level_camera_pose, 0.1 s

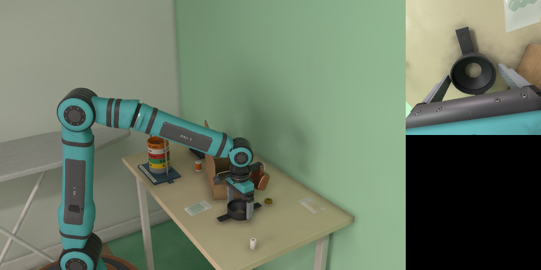R 106 842 1236, 0 100 0, -50 0 87, 110. Camera 870, -1 41 91, 100 3 0
R527711559500600500450500587110

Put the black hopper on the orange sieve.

R526711559500600500451500587085
